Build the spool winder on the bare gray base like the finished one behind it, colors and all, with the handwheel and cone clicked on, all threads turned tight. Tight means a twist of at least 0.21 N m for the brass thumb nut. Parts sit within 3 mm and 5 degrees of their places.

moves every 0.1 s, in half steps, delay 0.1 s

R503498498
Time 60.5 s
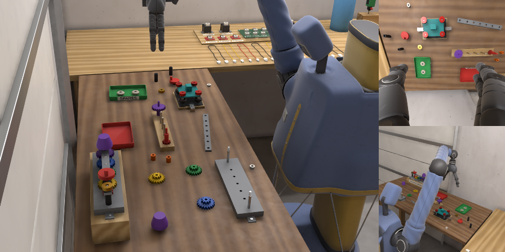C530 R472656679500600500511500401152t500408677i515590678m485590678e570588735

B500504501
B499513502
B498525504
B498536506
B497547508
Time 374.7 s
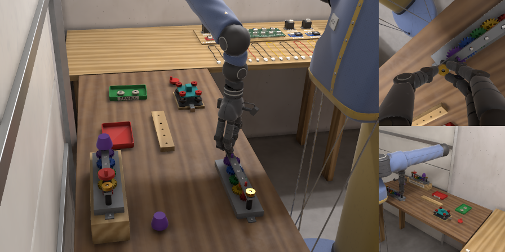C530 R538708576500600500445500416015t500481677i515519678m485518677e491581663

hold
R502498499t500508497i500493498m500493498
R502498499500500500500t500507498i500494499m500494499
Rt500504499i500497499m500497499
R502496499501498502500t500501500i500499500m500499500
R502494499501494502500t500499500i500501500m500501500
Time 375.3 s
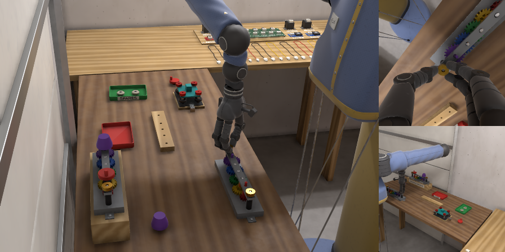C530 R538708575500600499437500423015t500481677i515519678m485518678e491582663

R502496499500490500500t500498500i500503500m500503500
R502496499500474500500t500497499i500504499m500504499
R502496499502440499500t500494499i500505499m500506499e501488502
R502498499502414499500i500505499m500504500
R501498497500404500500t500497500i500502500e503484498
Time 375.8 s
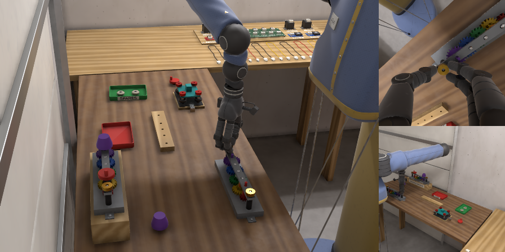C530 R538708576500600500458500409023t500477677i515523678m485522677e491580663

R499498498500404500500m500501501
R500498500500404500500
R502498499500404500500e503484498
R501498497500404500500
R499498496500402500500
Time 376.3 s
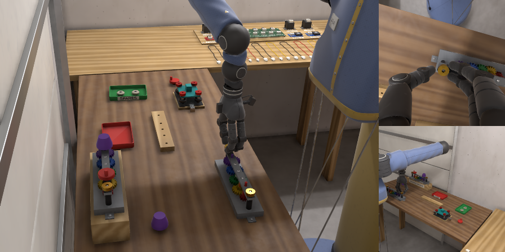C530 R538708576500600500545500411029t500474677i515525678m485525678e492576661

R501498497500402500500e504482495
R501496497500404500500
R502496496501404502500
R502498496501404502500e503482491
R502498496502404499500
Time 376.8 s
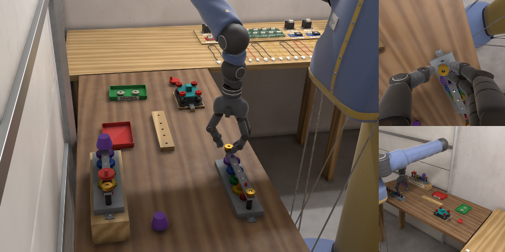C530 R537708575500600500598500481029t500474677i515525678m485525678e493571659

R502498496502404499500e505482492
R503498498500404500500
R503498498500404500500
R505498497500404500500e505482492
R505498497500404500500
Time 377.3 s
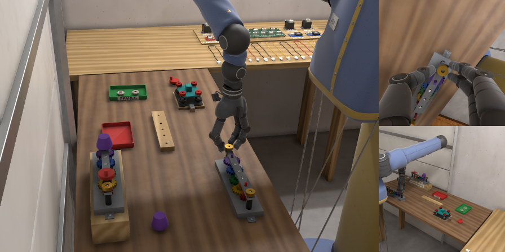C530 R537708575500600500575500566029t500474677i515525678m485525678e494566656

R503496498500404500500
R503498498500402500500e506480494
R503498498500402500500
R504498499502404499500
R504496499502404499500e506480491
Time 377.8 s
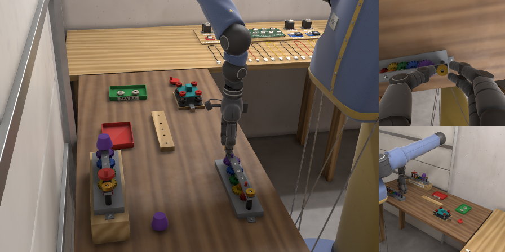C530 R538708574500600500493500600029t500474677i515525678m485525678e496560652

R504498499500404500500
R504498499500404500500
R504498499500404500500e507480493
R503496501500404500500
R503498501500404500500
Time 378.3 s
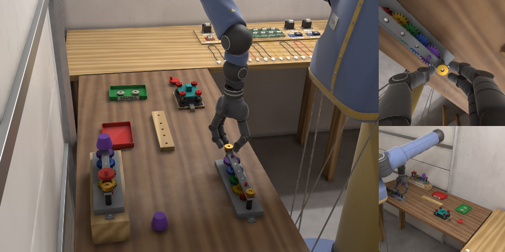C530 R538708575500600500417500556029t500474677i515525678m485525678e498554649

R503498501500404500500e507480493
R502498499502404499500
R502498499502428499500
R502498499500468500500
hold
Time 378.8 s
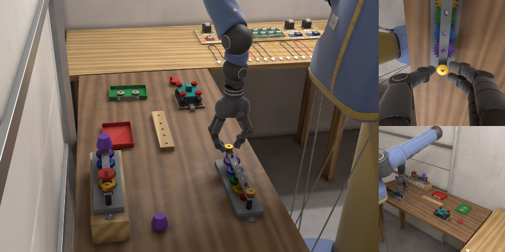C530 R539708575500600500403500476029t500474677i515525678m485525678e500549646

hold
Rt500501500m500499500
R503500498500504500500t500505500i500496501m500495500
R503502498500508500500
R503502498500512500500t500505500i500495500m500495500
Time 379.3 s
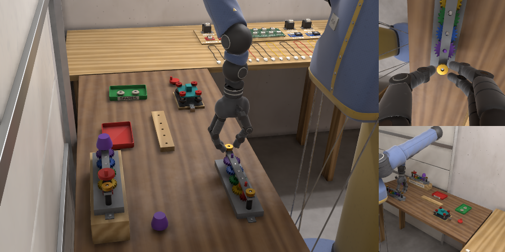C530 R538708575500600500404500473028t500474677i515525678m485524678e500549646

R503500498500522500500t500505500i500494500m500495500
R503498498500550500500t500499500i500494500m500495500
R502498496500580500500t500499500i500499500m500495500e493516512
R501498497501594502500t500503499i500498499m500498499
R503498498501596502500t500509497i500497498m500497498
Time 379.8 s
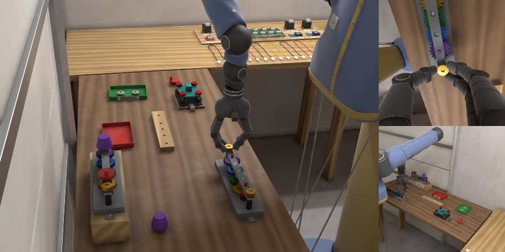C530 R539708575500600500401501512018t500478677i515519679m485518679e499551647

R502498496500596500500t500512496i500494497m500495497e491526515
R501498497500596500500t500512496i500492497m500493497
R501498497499596503500
R499498498499596503500e493520514
R499498498500596500500
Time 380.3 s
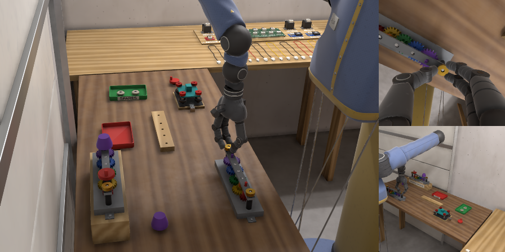C530 R538708574500600500448500586016t500480677i515518678m485517678e496558650

R500498500500596500500
R500498500501596502500e493520514
R500498500501596502500
R500498500500596500500e495518515
R498498501498596501500
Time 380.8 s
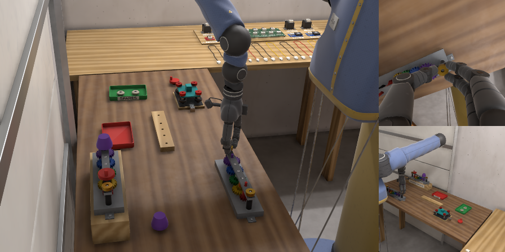C530 R538708574500600500535500593015t500480677i515518678m485517678e494563654

R499498503501596502500
R501498502501596502500e493522514
R501498502500594500500
R502498503500594500500e497520514
R502498503501596502500
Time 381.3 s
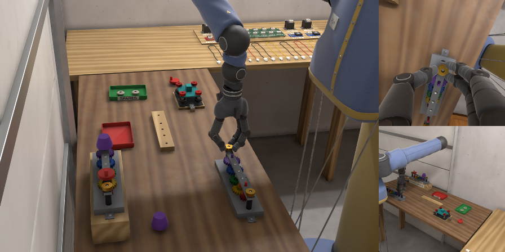C530 R537708574500600500595500530015t500480677i515518678m485518678e493569657

R504498502501596502500
R504498502500596500500e495520518
R504498502500596500500
R504498502500596500500e498518511
R506498501500596500500
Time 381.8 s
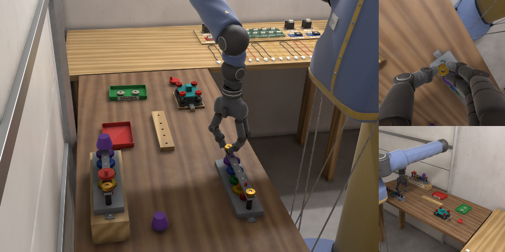C530 R537708575500600500583500444015t500481676i515518678m485518678e492574660

R506498501501596502500
R506498501501596502500e497520509
R506498501500596500500
R506498498500596500500e498518511
R504498499500596500500
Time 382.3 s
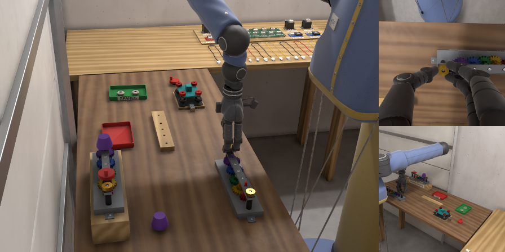C530 R538708576500600500516500401015t500481676i515519678m485518678e491579662

R506498498501596502500e498516504
R505498497501584502500
R503498498500548500500
hold
Rt500508497i500493498
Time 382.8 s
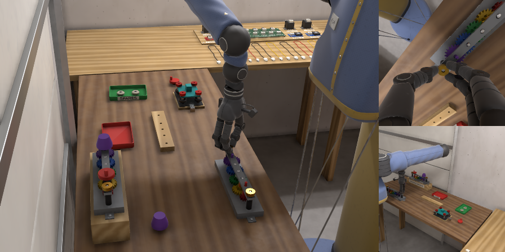C530 R538708575500600500437500423015t500481676i515519678m485518678e491583663

Rt500509496m500491497
Rt500506498i500495499m500494498
R502496499501496502500t500502500i500499500m500499500
R502494499501494502500t500499500i500501500m500501500
R502496499500492500500t500498500i500502500m500503500
R502496499500480500500t500497499i500503499m500504499
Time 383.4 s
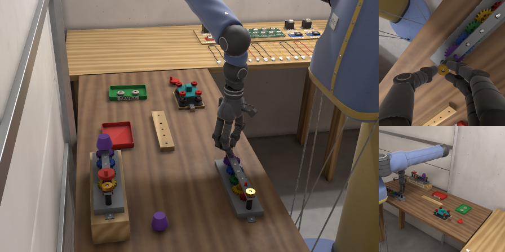C530 R538708575500600500438500421017t500480677i515520678m485519678e491582663

R502496499500446500500t500495500i500505500m500505500e501488504
R502498499500416500500t500495500i500505500
R502498499502406499500i500503500e501484502
R502498499502404499500i500501500
R499498498500404500500m500501500e503482501
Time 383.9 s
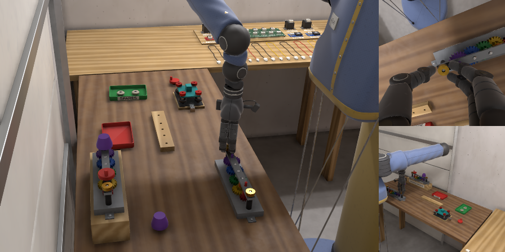C530 R538708576500600500480500402028t500474677i515525678m485524678e491579662

R499498498500404500500
R501498497500404500500
R501498497500402500500e504482495
R501498497500402500500
R501496494500404500500
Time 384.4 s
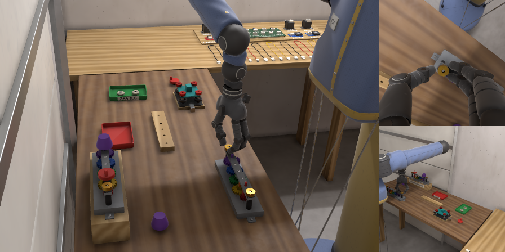C530 R538708576500600500572500430029t500474677i515525678m485525678e492574661

R502498496500404500500e505484492
R502498496500404500500
R502496496500404500500
R503498498501404502500e503482491
R503498498501404502500
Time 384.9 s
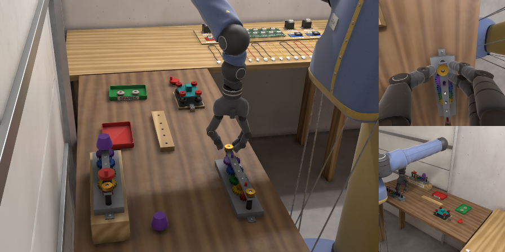C530 R537708575500600500599500514029t500474677i515525678m485525678e493570658

R502498496502404499500e505480492
R502498496502402499500
R505498497500402500500
R506498498500404500500e504482495
R503496498500404500500
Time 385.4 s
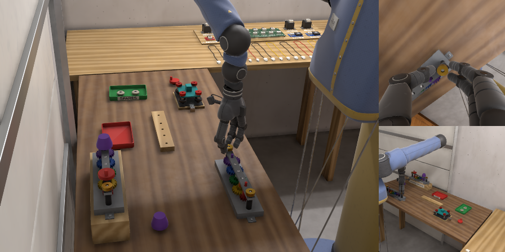C530 R538708574500600500549500587029t500474677i515525678m485525678e494564654

R503496498500404500500e506480494
R504498499500404500500
R504498499500404500500e506482494
R503498498502404499500
R503498498502404499500
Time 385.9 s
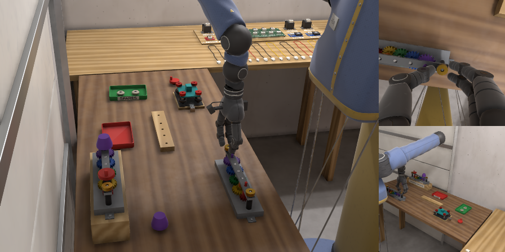C530 R538708575500600500462500592029t500474677i515525678m485525678e496558651

R504498499500404500500e507478493
R504498502500402500500
R503496501500402500500
R503498501502404499500e506484494
R503498501502404499500
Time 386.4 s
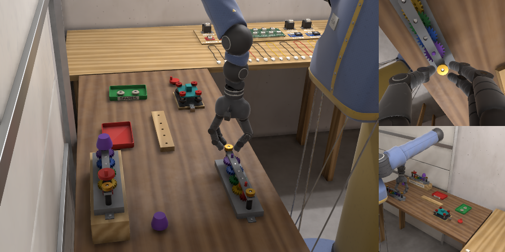C530 R539708575500600500403500526029t500474677i515525678m485525678e498552648

R502498499500422500500
R500498500500460500500
hold
hold
R503498498
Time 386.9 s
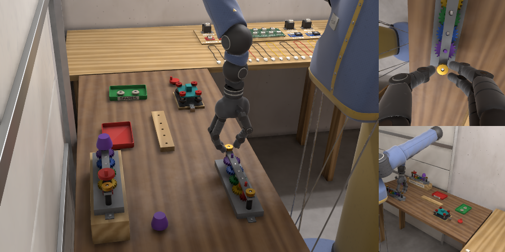C530 R538708575500600500404500472029t500474677i515525678m485525678e499549646

hold
hold
R505498497
hold
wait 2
R502500499500504500500t500505500i500495500m500495500e502496499
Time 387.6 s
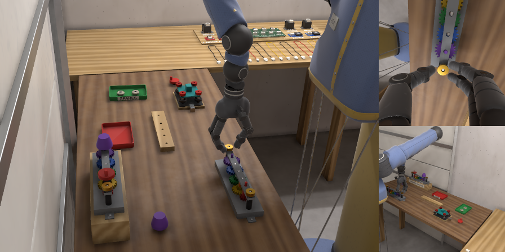C530 R539708575500600500404500473029t500474677i515525678m485525678e499550646

R502500499500508500500
R502498496500512500500t500505500i500495500m500495500
R502498496500520500500t500505500i500495500m500495500
R503498498500550500500t500505500i500495500m500495500
R503498498500578500500t500500499i500495500m500499500
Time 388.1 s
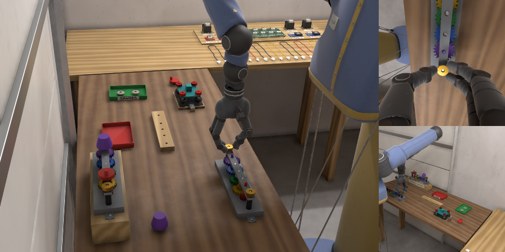C530 R539708575500600500402500482019t500479677i515520678m485520678e499549646

R502500496501592502500t500503499i500498499m500497499
R501500497501594502500t500507497i500495498m500494498e490524514
R502500496498594501500t500511496i500494497m500492497
R502498496498596501500t500511496e492518517
R501498497500596500500i500493497
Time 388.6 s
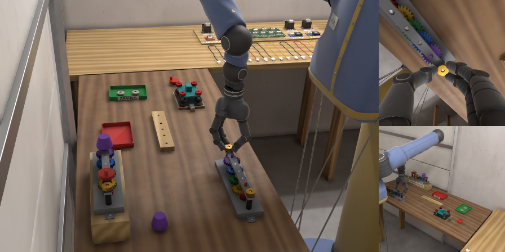C530 R539708574500600500420500560016t500480676i515518678m485518678e497556649

R501498497501594502500
R502498499501594502500i500493498
R502498499500594500500e494522516
R502498499500594500500
R502498499500594500500
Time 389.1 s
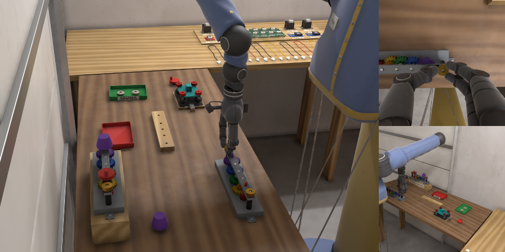C530 R538708574500600500497500600015t500480676i515518678m485518678e495561652

R502498499501596502500e493522512
R503498501499596503500
R503498501498594501500e495520518
R503498501500594500500
R503498501500594500500
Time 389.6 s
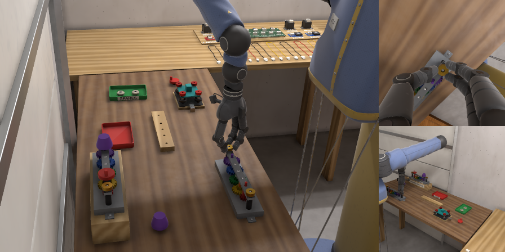C530 R538708574500600500570501571015t500480676i515518678m485518678e494566656

R503498501500594500500e495520515
R503498501500594500500
R504498499500594500500
R504498499500580500500e495518515
R504498499500544500500
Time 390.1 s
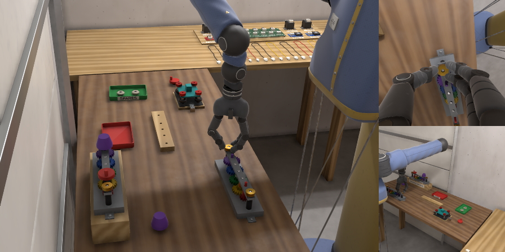C530 R537708575500600500598500482015t500480676i515518678m485518678e492572659

hold
R503498498
hold
Rt500506498i500496499m500496499
R503496498500498500500t500501500i500499500m500499500
R503496498500494500500t500499500i500501500m500501500
R503496498500492500500t500498500i500503500m500503500
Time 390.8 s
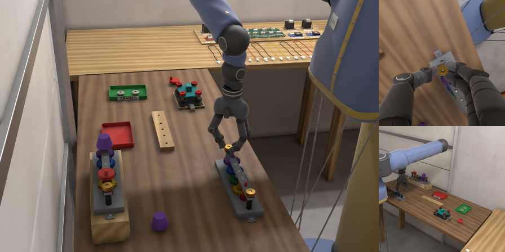C530 R538708575500600500593500464016t500479677i515518678m485518678e492573659

R503496498500476500500t500497500i500504500m500504500
R501498497500442500500t500497500i500504500m500504500
R501498497501416502500t500497500e503482493
R502498496501406502500i500502500m500502500
R504496495500406500500i500502500e506478491
